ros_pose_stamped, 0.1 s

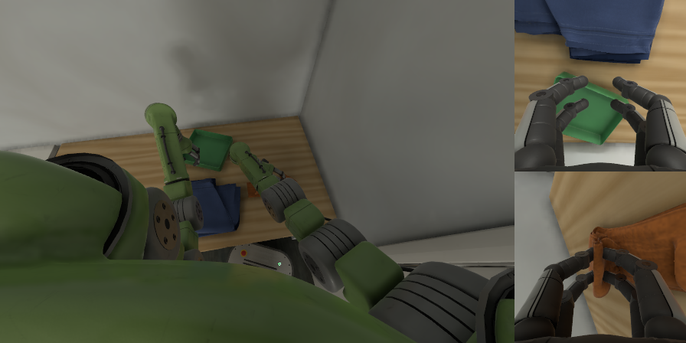R 459 2 46, -1 -75 -66, 1 66 -75, 2, tips 19 -10 147, 18 9 145, -18 9 144, -18 -10 148. L 403 406 157, 0 0 -100, -41 91 1, 32, tips 18 24 147, 18 -24 146, -18 -24 146, -18 24 146. Base. Camera 96 19 788, 46 12 -88, 26 -97 0
right_pose: {position: {x: 0.4589, y: 0.0018, z: 0.0456}, orientation: {x: -0.007, y: -0.912, z: 0.409, w: 0.003}}
right_gripper: {position: 0.0023}
right_thumb: {thumb_x: 0.0186, thumb_y: -0.0096, thumb_z: 0.1472}
right_index: {index_x: 0.0184, index_y: 0.0086, index_z: 0.1449}
right_middle: {middle_x: -0.0184, middle_y: 0.0088, middle_z: 0.1443}
right_ring: {ring_x: -0.0184, ring_y: -0.0096, ring_z: 0.1478}
left_pose: {position: {x: 0.4029, y: 0.4060, z: 0.1573}, orientation: {x: 0.210, y: -0.978, z: -0.002, w: 0.002}}
left_gripper: {position: 0.0319}
left_thumb: {thumb_x: 0.0181, thumb_y: 0.0237, thumb_z: 0.1465}
left_index: {index_x: 0.0184, index_y: -0.0241, index_z: 0.1461}
left_middle: {middle_x: -0.0184, middle_y: -0.0245, middle_z: 0.1462}
left_ring: {ring_x: -0.0184, ring_y: 0.0236, ring_z: 0.1462}
base: {forward: 0.0000, left: 0.0000, turn_left: 0.000}

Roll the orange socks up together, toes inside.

right_pose: {position: {x: 0.4587, y: 0.0006, z: 0.0456}, orientation: {x: -0.006, y: -0.912, z: 0.410, w: 0.003}}
right_gripper: {position: 0.0000}
right_thumb: {thumb_x: 0.0183, thumb_y: 0.0197, thumb_z: 0.1295}
right_index: {index_x: 0.0184, index_y: -0.0277, index_z: 0.1210}
right_middle: {middle_x: -0.0184, middle_y: -0.0265, middle_z: 0.1219}
right_ring: {ring_x: -0.0184, ring_y: 0.0321, ring_z: 0.1181}
left_pose: {position: {x: 0.4029, y: 0.4061, z: 0.1572}, orientation: {x: 0.210, y: -0.978, z: -0.003, w: 0.002}}
left_gripper: {position: 0.0321}
left_index: {index_x: 0.0184, index_y: -0.0250, index_z: 0.1465}
left_middle: {middle_x: -0.0184, middle_y: -0.0249, middle_z: 0.1462}
left_ring: {ring_x: -0.0184, ring_y: 0.0242, ring_z: 0.1461}
base: {forward: 0.0000, left: 0.0001, turn_left: 0.000}
